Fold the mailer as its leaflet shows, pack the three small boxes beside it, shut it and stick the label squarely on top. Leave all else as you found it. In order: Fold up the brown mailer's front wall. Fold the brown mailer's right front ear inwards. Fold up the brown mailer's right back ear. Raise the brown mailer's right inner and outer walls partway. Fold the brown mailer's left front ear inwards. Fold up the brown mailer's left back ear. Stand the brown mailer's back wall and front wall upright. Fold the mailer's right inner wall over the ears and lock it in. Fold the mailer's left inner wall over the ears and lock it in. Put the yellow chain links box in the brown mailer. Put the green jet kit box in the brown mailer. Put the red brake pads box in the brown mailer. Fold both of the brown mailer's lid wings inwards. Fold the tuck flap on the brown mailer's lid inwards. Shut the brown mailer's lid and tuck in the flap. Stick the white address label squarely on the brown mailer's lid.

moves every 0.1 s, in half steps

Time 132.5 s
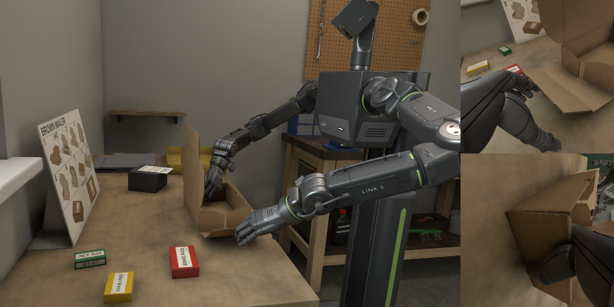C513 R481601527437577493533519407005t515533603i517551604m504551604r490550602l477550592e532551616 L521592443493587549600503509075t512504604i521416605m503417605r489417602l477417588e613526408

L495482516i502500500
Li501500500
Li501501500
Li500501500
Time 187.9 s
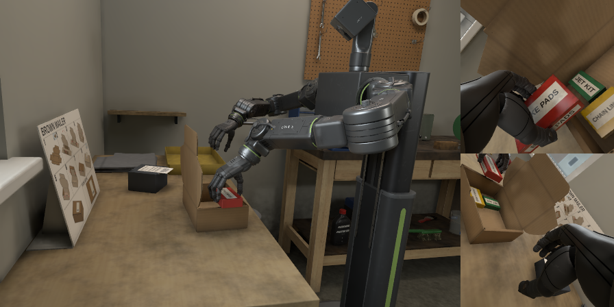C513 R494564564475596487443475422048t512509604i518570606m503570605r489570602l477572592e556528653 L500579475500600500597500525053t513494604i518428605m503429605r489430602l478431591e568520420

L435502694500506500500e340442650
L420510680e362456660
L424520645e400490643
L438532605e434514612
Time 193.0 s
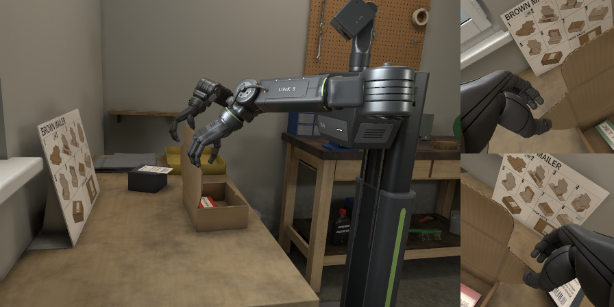C513 R462552532508597475405500469024t513521604i518558605m504558605r489558602l477560592e519527613 L485552460492597524595500530023t513478605i517443605m503442605r490442602l477440592e575502415

Lt500501500
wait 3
L502498504
L501498505
hold
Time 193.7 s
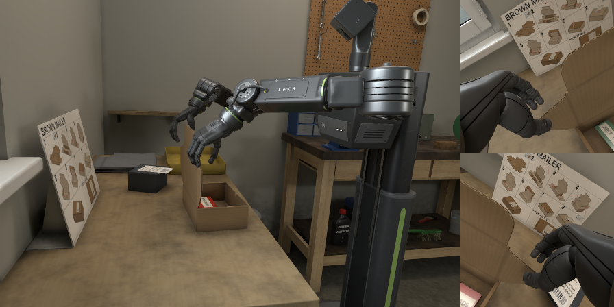C513 R462552532508597475405500469024t513521604i518558605m504558605r489558602l477560592e519527613 L485551460492597524595500530024t513479605i517443605m503442605r490442602l477440592e575502415

hold
hold
hold
R503514495t500501500i500501500r500498500l500498500 L501514505t500496500i500502500m500501500r500502500l500502500
R505528491t501510498i500497500m500498500r500496500l500496500 L500528507t501488497i500506499m500503499r500504500l500504500
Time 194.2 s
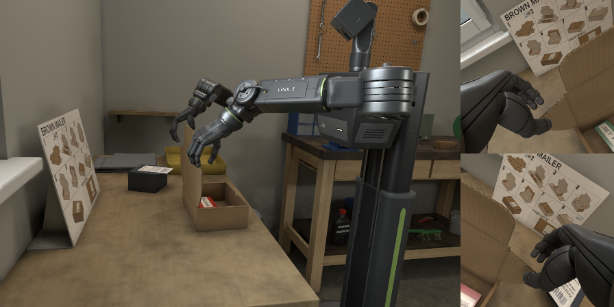C513 R462552531508597475405500469023t513522604i518558605m504558605r489557602l477559592e519527613 L485552461492597524595500530021t513477604i517444605m503443605r490443602l477441592e575502416

R504542489t500502500i500499500r500499500l500498500 L500542512t500498500i500501500m500502500
R504544489t500503500i500497500m500495500r500496500l500495500 L498544511t501488496i500507498m500504499r500506500l500506500
R505534491t499501501i500496500r500496500l500495500 L499536509t499503501i500501500m500501500r500501500l500502500
R505522496m500495500r500495500l500495500 L500522507t499500501i500503500m500504500r500504500l500505500
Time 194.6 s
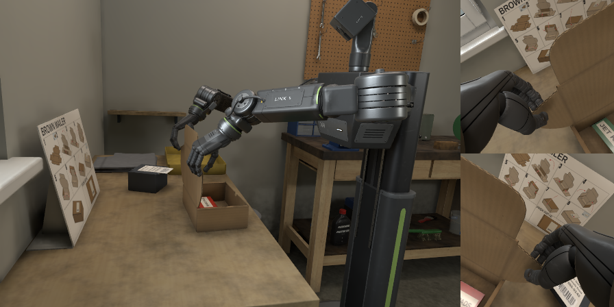C513 R463559530508597475405500469014t513527604i518554605m504553605r489552602l477553592e520530612 L484559462492597524595500530011t513470603i518449604m503446605r490448602l477446592e573505416

Rt500503500i500496500m500495500r500495500l500495500 Lt499502502i500501501m500504501r500504500l500505500
Rt500504500i500496500m500495500r500495500l500495500 Lt500498501i500503501l500505500
Rt500504500i500496500m500495500r500495500l500495500 Lt500496500i500504500m500505500r500505500l500506500
Rt500504500i500496500m500495500r500495500l500495500 Lt500496500i500505500m500506500r500505500l500506500
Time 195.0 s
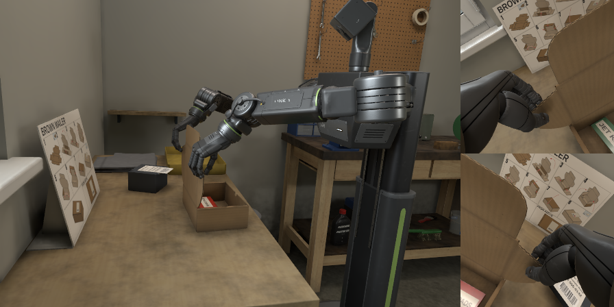C513 R463560529508597475405500469005t513531605i518549605m504547605r489547602l477548592e520531612 L484560462492597524595500530005t513469604i518452605m503451606r490453602l477453592e573506416

Rt500504500i500496500m500495500r500495500l500495500 Lt500495500i500506500m500506500r500505500
R504498500500504500500t500505500i500496500m500496500l500497500 L503498502501496498500t500496500i500505500m500506500r500504500
R511498502504526493500t500500499i500496500m500500499r500499500e493486491 L510498503502474492500t501493498i500505499m500502499r500501500l500503500
R520498502506550485500t500500499i500496500m500501499r500501500e484464484 L517498507505450484500t503476488i499512494m501506496r500503499
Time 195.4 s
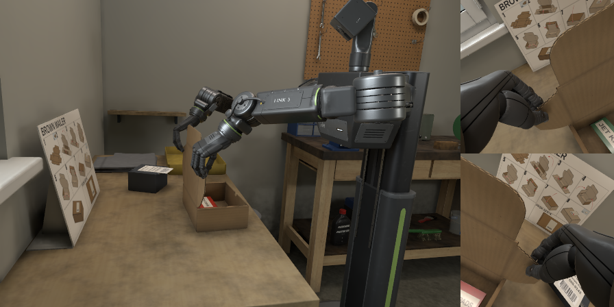C513 R464559530508597476403502475001t512531605i518545605m504545605r489544603l477544592e520531612 L485559463492597525593498536000t513467605i518456606m503455606r490455603l477457592e573506417

R524498503508568479500t502519493i499493497m500494498r501497499l500497500e476440477 L522498513505432480500t506463475i498519488m501510493r501506497
R528498500507576476500t505534482i499486492m501489495r501494498e473428470 L523496516507424476500t507460471i498521487m501512493r501508496e454482531
R530498497505578475500t508543470i498480487m501486492r501492496e473414463 L523496520509424477500i498522487m500513493e451470536
R531498495504576474500t508541471i500479487m500485491r501491496e474398457 L521496524513424478500i498522488l500501500e451456541
